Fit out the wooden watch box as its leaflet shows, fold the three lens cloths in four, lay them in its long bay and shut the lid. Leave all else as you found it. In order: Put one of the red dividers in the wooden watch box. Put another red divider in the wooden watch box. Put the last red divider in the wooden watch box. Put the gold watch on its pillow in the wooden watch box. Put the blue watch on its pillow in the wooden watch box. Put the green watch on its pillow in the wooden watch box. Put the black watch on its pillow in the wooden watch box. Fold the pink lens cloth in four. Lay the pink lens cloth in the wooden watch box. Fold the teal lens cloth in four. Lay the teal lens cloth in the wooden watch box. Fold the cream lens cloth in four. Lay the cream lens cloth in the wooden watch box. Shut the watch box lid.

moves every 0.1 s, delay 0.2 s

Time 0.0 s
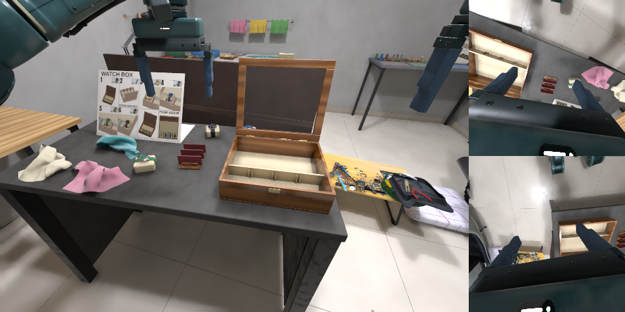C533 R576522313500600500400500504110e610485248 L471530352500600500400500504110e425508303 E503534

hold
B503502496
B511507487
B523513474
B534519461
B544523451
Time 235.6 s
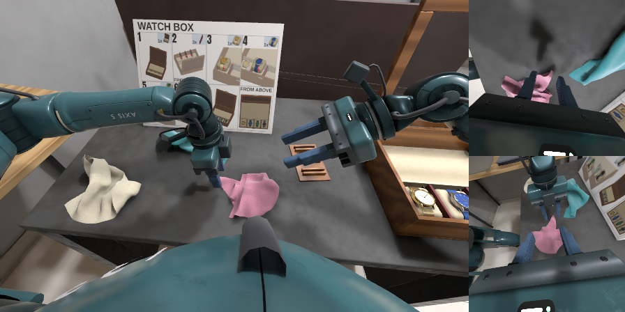C548 R524567314418557508509500600050e628545265 L490601321514599498508501600040e409548309 E506549

L500506501
L500505500500500500503
L500504500
L500503500500500500495
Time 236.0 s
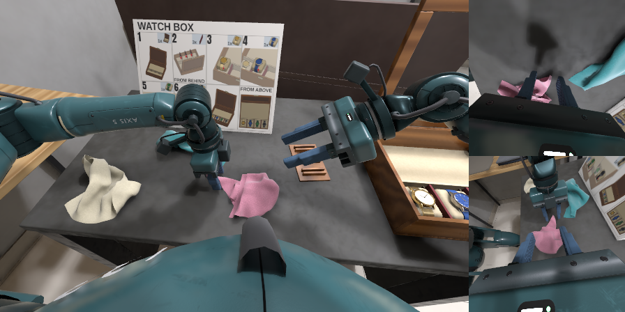C548 R524567314418557508509500600050e628545265 L489604322514599498508501600040e409549308 E506549

hold
hold
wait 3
L500500500500500500462
hold
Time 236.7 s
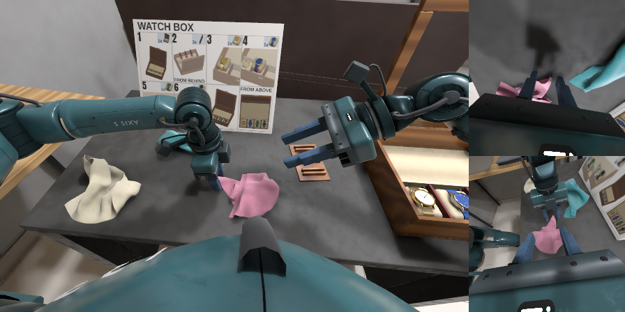C548 R524567314418557508509500600050e628545265 L489605322514599498508501600038e409550308 E506549

hold
hold
hold
hold
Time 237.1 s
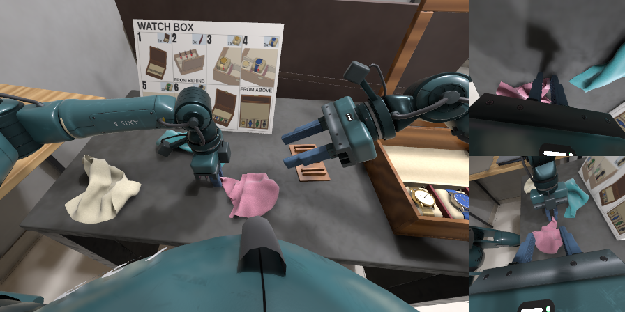C548 R524567314418557508509500600050e628545265 L489605322514599498508501600012e409550308 E506549

hold
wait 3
L500495500
L500489499
L500482498500499499500
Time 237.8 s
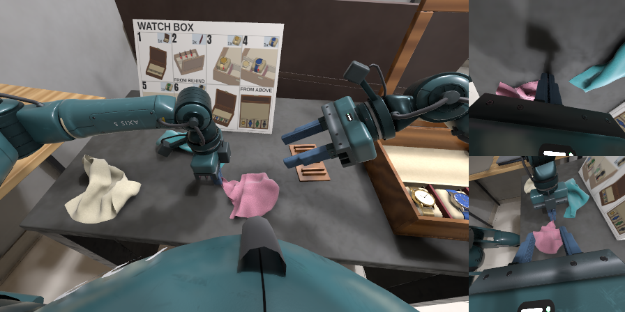C548 R524567314418557508509500600050e628545265 L489605322514599498508501600001e409550308 E506549

L500479498
L499476498500499499500e498486501
L499474498
L498470497500499499500
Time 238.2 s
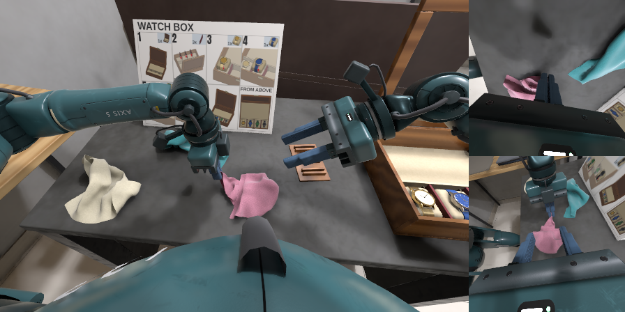C548 R524567314418557508509500600050e628545265 L489597321515599498507501600001e408547308 E506549

L498466497499499499500
L497461496
L496458495499500499500
L496457495500500498500
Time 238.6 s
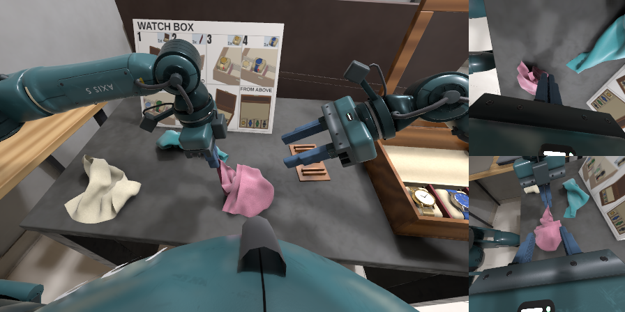C548 R524567314418557508509500600050e628545265 L489583320516599498506501600001e407541308 E506549

L496456495500499498500
L496455495499499498500
L496455495e499474497
L496456496500500499500e498467494
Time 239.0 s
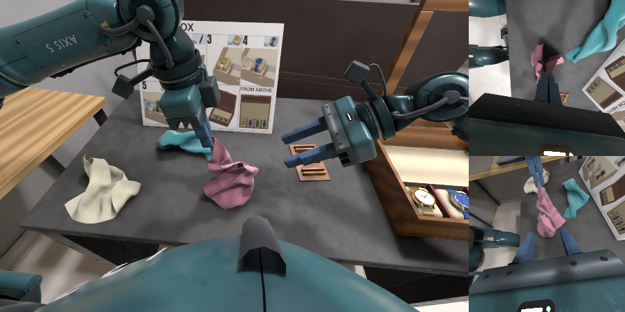C548 R524567314418557508509500600050e628545265 L487564318519598498505501600001e406532308 E506549

L496456496500500498500e495461489
L496456497e494457485
L496456498499500498500e496456482
L496455498e497458479
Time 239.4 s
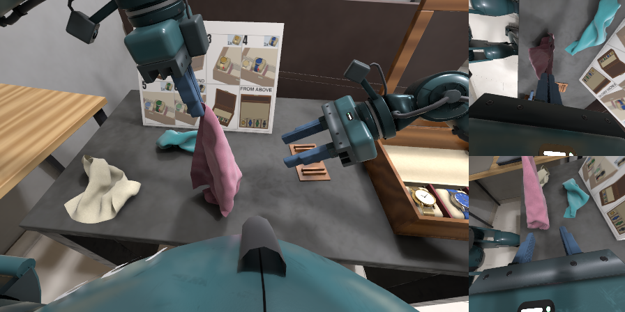C548 R524567314418557508509500600050e628545265 L485545316521598498505501600001e405519305 E506549

L495455497500500498500e499461478
L496459497e500466479
L497464498500500499500e502471482
L498472499500500499500e503481487
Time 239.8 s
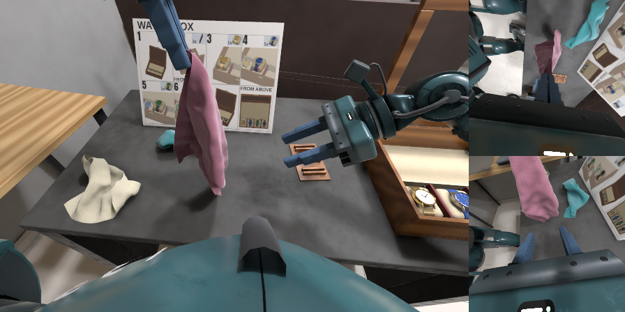C548 R524567314418557508509500600050e628545265 L483525315524597497505502600001e403501296 E506549

L498480499e502487491
L499490500e501493494
L500496500
hold
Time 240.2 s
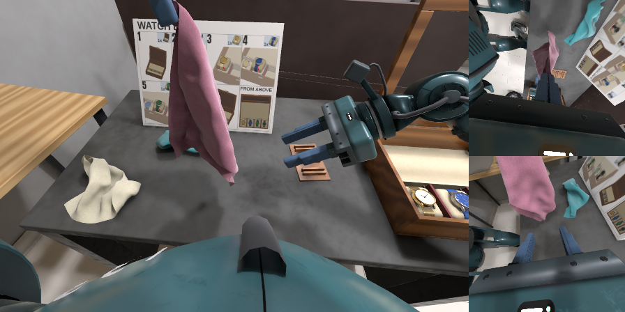C548 R524567314418557508509500600050e628545265 L482514314526597497505501600001e405492290 E506549

hold
hold
hold
hold
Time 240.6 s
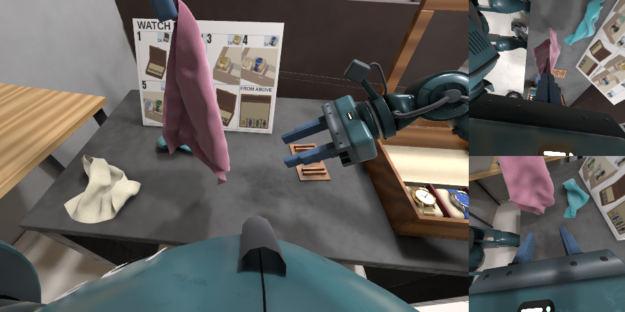C548 R524567314418557508509500600050e628545265 L482514314525597497505501600001e405490290 E506549

hold
hold
hold
hold
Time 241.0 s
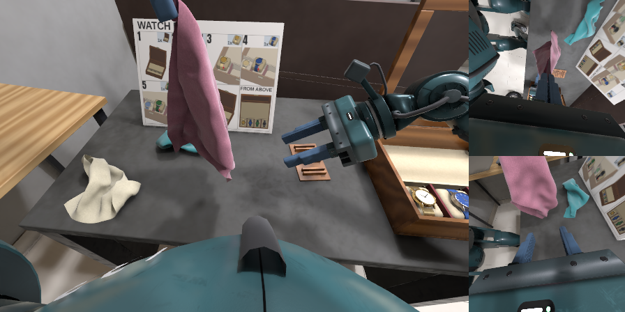C548 R524567314418557508509500600050e628545265 L482514314525597497505501600001e405490290 E506549

hold
hold
hold
hold
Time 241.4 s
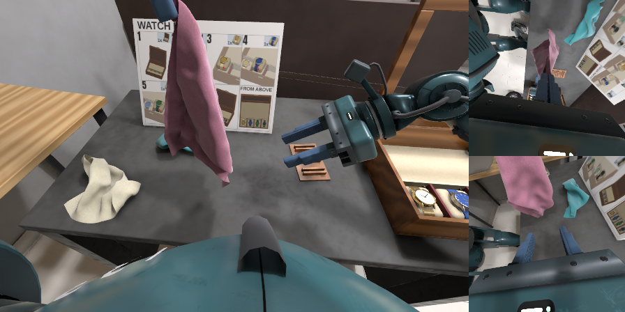C548 R524567314418557508509500600050e628545265 L482514314525597497505501600001e405490290 E506549

hold
hold
hold
hold
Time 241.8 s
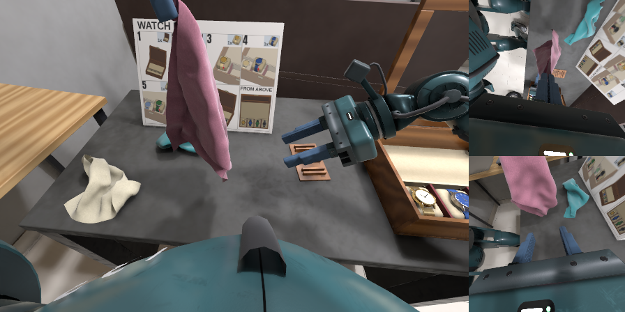C548 R524567314418557508509500600050e628545265 L482514314525597497505501600001e405490290 E506549

hold
hold
hold
hold
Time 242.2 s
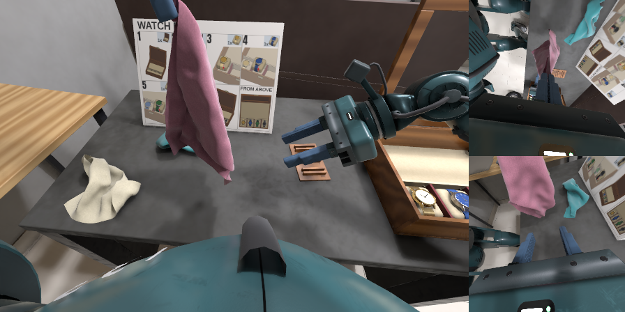C548 R524567314418557508509500600050e628545265 L482514314525597497505501600001e405490290 E506549

L500500501499497500500
R499500500500499501500 L499500501499493500500e499495495
R497499500 L499500502498490500500e499490490
R497499500501499501500 L500500502498489501500e500487488
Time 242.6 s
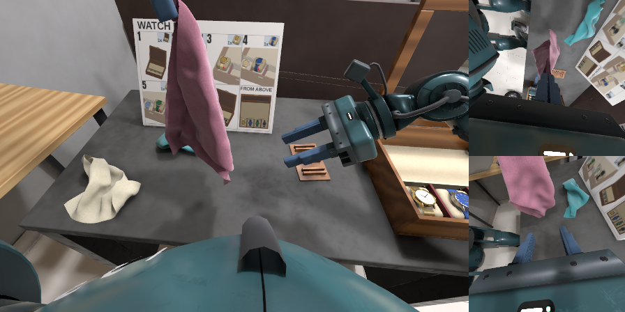C548 R524567314418557507509500600050e628545265 L482514314525597497502502600001e405490290 E506549

R497500500501499502500 L500501503497488501500e502488489
R497500500 L500500503497488501500
R497499500500500502500 L499500503498487500500
R497499500500500502500 L499500502498487501500e501493493
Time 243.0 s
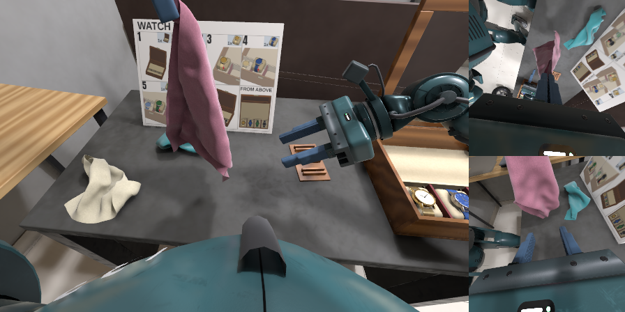C548 R523567314417555507508500600050e627545265 L482514315525597498486506599001e405486286 E506549

R497499500500499502500 L499501502497488501500e504484485
R497499500500499502500 L500500503497488501500e508478478
R497499500 L499500503498488501500e510477475
R497500500500499501500 L499500503498487501500e512478475
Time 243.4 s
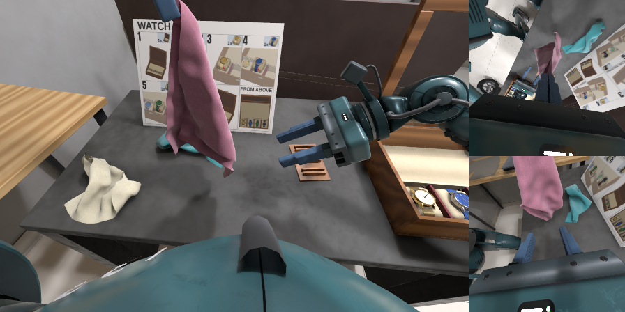C548 R522566314415553506507500600050e627546266 L482515316524597498468509594001e406482282 E506549

R497499500500499502500 L499500502497487501500e514479476
R497500500 L500500503497488501500e516481478
R497499500500500502500 L500500503498488501500e518482479
R497499500500499502500 L499500503498487501500e519483479
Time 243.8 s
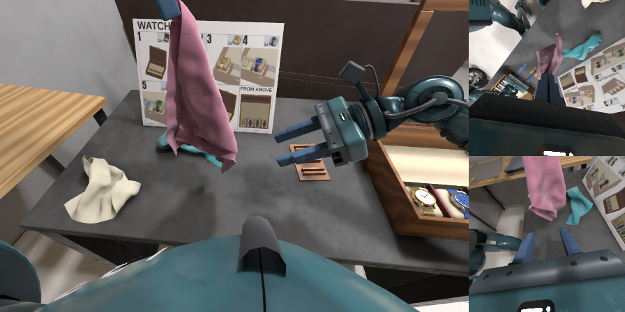C548 R521566314414551505506500600050e627547266 L482515318523597499451513586001e411472271 E506549

R497499500500499502500 L499501502498487501500e521485480
R497499500500499502500 L499501503497488501500e521488483
R497499500 L500500503498491500500e517492489
R497500500500500501500 L500500502499496500500
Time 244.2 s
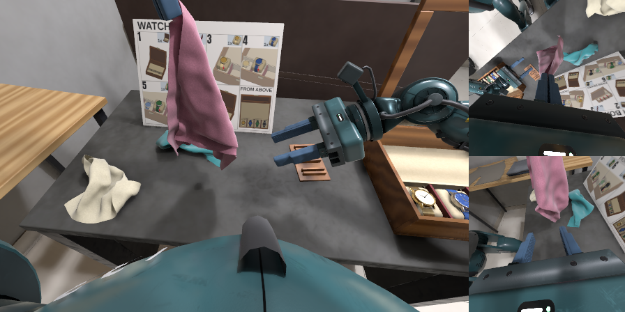C548 R519566314413548504505500600050e626548267 L481515319522598500436515575001e420465263 E506549

R498500500500500501500
hold
L500500500
hold
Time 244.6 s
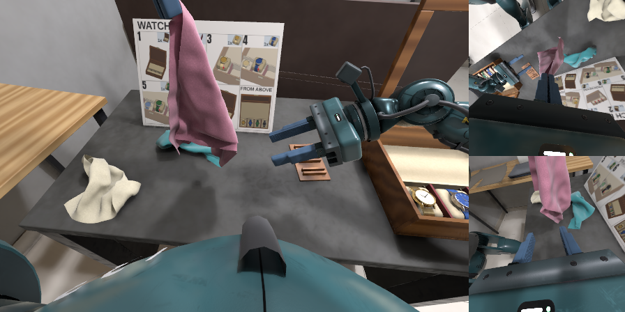C548 R518565314412547504504500600050e626549267 L481515319522598499431516571001e424463260 E506549

hold
hold
hold
hold
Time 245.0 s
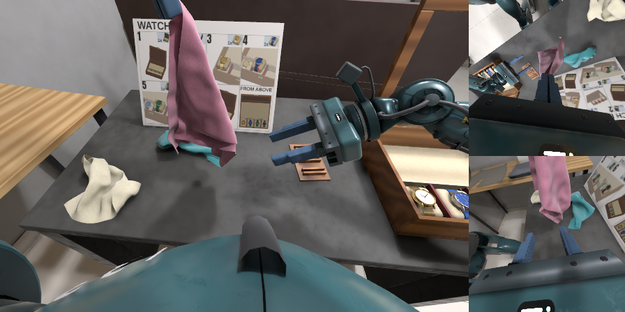C548 R518565314412547504504500600050e626549267 L481515319522598499432516571001e424463260 E506549

hold
hold
hold
hold
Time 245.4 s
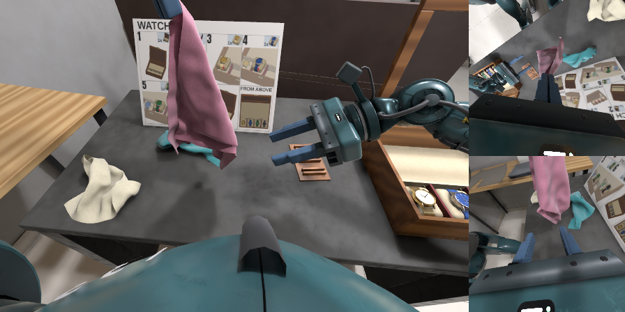C548 R518565314412547504504500600050e626549267 L481515319522598499432516571001e424463260 E506549

hold
hold
hold
hold
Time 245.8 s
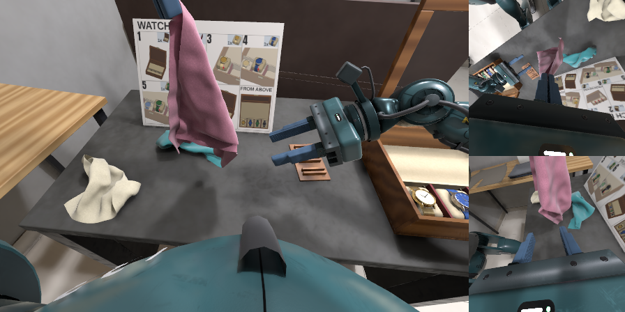C548 R518565314412547504504500600050e626549267 L481515319522598499432516571001e424463260 E506549

hold
hold
hold
hold
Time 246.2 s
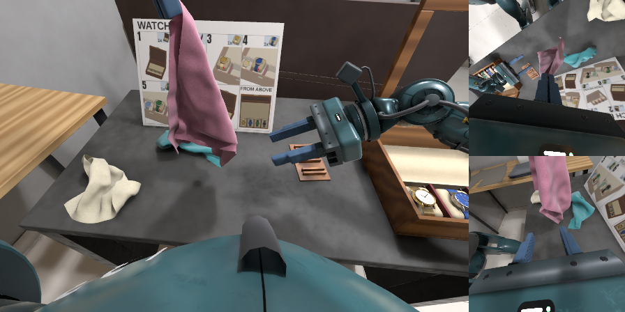C548 R518565314412547504504500600050e626549267 L481515319522598499432516571001e424463260 E506549

hold
hold
R499499500500501500500 L501499503
R497498500500502500500 L501499506501499500500
R496497501500504499500 L501499509
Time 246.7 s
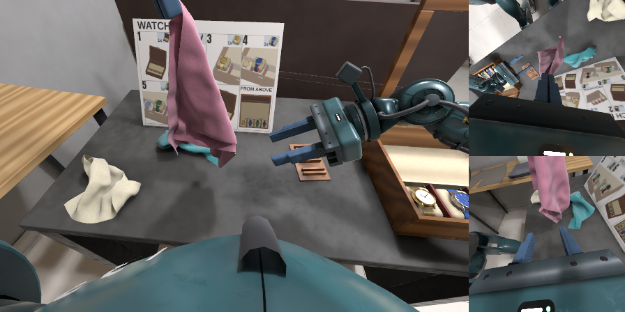C548 R518565314412547504505500600050e626549267 L481515320522598499432516571001e424463260 E506549

R495496501500505499500 L502499511502500501500
R495496501500506499500 L502499512502500501500
R495497501500506499500 L503498512503500501500e503501508
R495496501500506499500 L502498511
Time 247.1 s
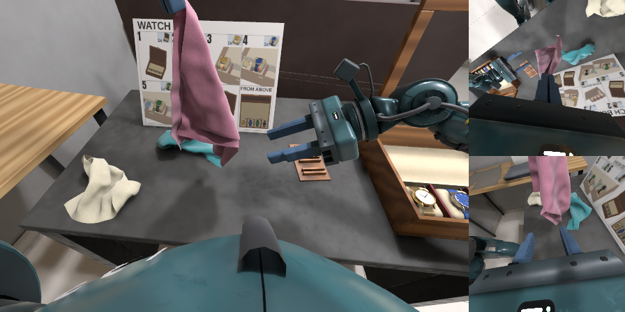C548 R516564315413548510512500599050e626547268 L482514324521598502431513571001e426463263 E506549

R494496501500505500500 L502498512502500500500
R495496501500505499500 L502499512502499501500
R495496501500506499500 L502498512503499501500e503503508
R495496501500506499500 L502499512503500501500
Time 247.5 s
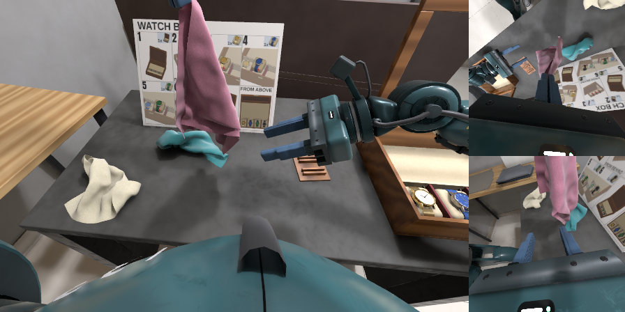C548 R514563315414549516519500598050e626545269 L483514329520598504431511572001e427464266 E506549

R494497502500506500500 L501499512
R493496503500506499500 L502498512502500501500
R493497504500507499500e496490508 L502498511502500501500
R492497505500507499500 L502499511503500501500e503502508
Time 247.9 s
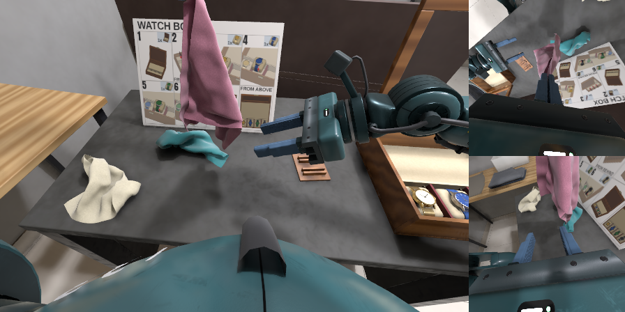C548 R512561316416550524527500596050e625543271 L483513334519598507431508572001e429465269 E506549

R490497506500508500504 L502499511e501504509
R489497507500509500500 L503499511502499500500
R489496508500509500497 L504498509502499500500
R489497508500509499500 L504498508502500501500
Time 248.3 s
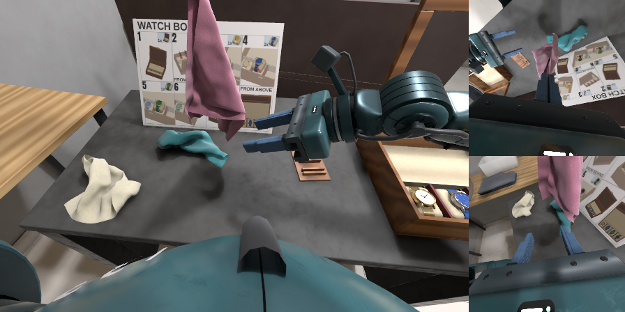C548 R508560318420551533538500593054e622540275 L484512339517598510431505572001e430466272 E506549

R489497508500509500500e489497515 L503499507502500501500
R489497508500509500500 L504500506502499501500
R490497508500509500500 L504499505502499500500
R490497508499509500500 L505499506502499500500
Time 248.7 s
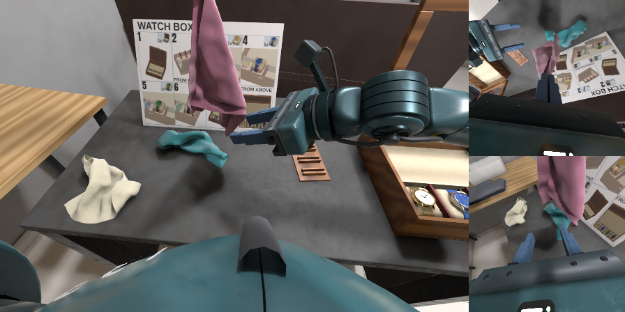C548 R503559321425551543550500587051e617539281 L486512342516598513430502572001e433467274 E506549

R489497508499509500505 L505499506
R489497507500509499500 L505500505502500501500
R490497507500509499500 L505500505502500501500
R490496507500508500497 L505499504502499501500
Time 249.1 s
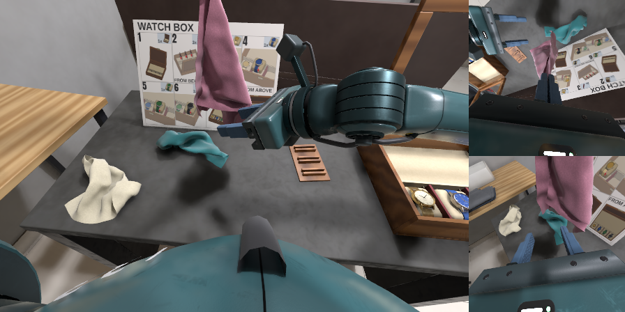C548 R498558325432552552561500580056e611540288 L488512344516598516429500571001e435467275 E506549

R490497508500508500500 L505499505
R490497507500508500500 L504499505502499500500
R491497506500507500500 L503499504
R493498504500506500500e486495509 L502499502
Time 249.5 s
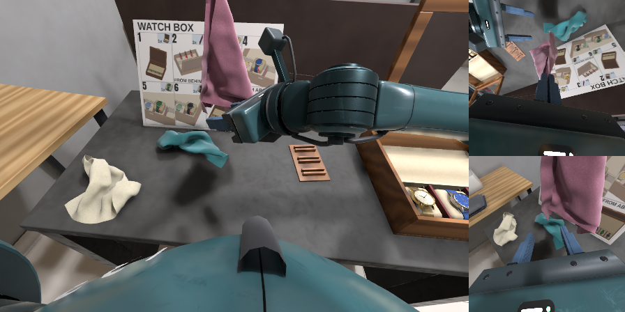C548 R494557328439552559570500572053e602540295 L490512346514597518429498570001e438467276 E506549

R496499503500504500500 L502500502501500501500
R498499501500502499504
hold
R499500500500500500500
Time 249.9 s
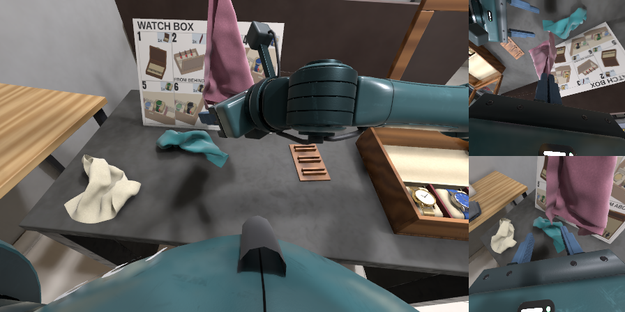C548 R492555329444553564575500566053e596538299 L491511347514597520429496570001e439467277 E506549

R500500500500500500497
R500500500
hold
hold
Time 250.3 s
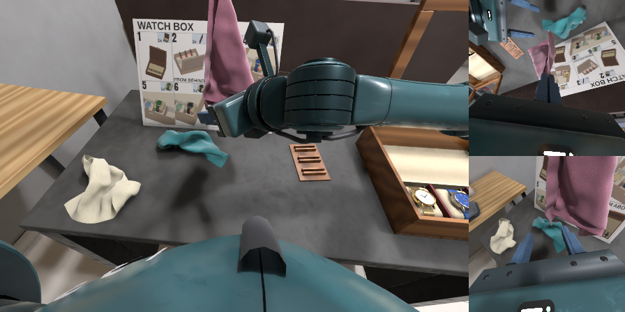C548 R491555329444553564575500566054e596538299 L491511348514597520429496570001e439467277 E506549

hold
hold
hold
hold
hold
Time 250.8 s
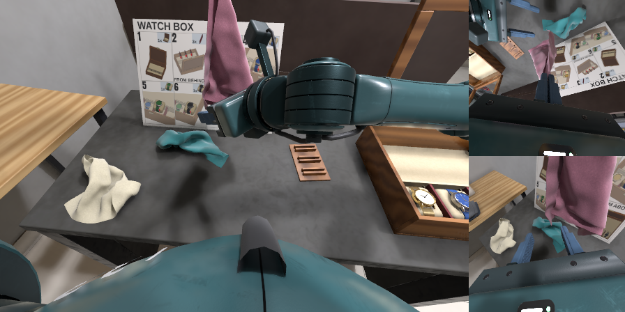C548 R491555329444553564575500566054e596538299 L491511348514597520429496570001e439467277 E506549

R498502503500500500497
R496505507500500500490
R494507510
R493507512500500500495
R493507513
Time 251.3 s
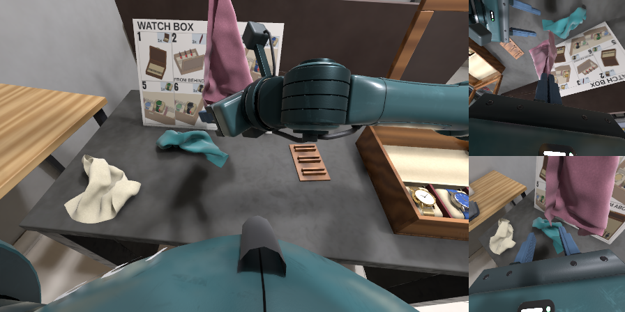C548 R491556331444553564575500566044e595538299 L491511348514597520429496570001e439467277 E506549

R493508512500500500497
R493507511
R493507510
R493506508
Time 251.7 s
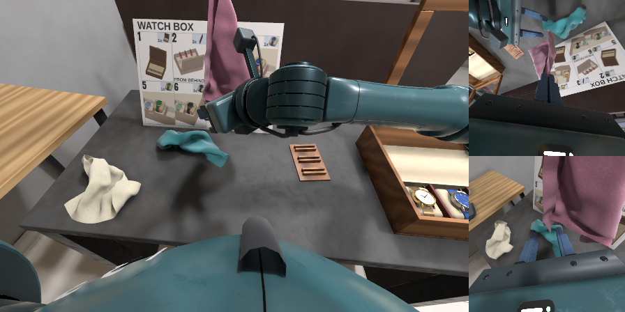C548 R487559336444553564575500566036e592541301 L491511348514597520429496570001e439467277 E506549

R494505507500500500497
R495505507
R495505506
R496503505
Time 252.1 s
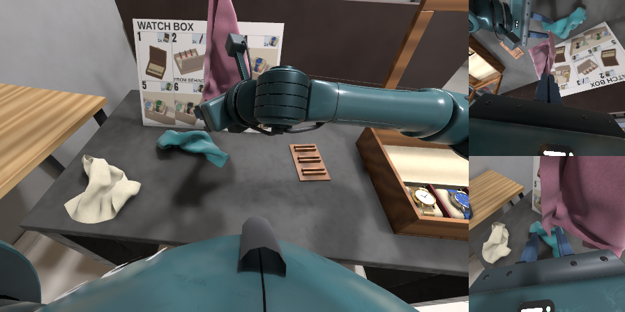C548 R485562340445553564575500566033e589542302 L491511348514597520429496570001e439467277 E506549

R497502503
hold
hold
hold
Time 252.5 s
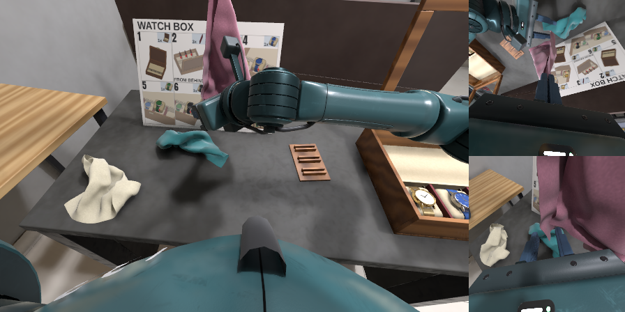C548 R483564342445553564575500566033e587543302 L491511348514597520429496570001e439467277 E506549

R500500500500500500467
hold
hold
hold
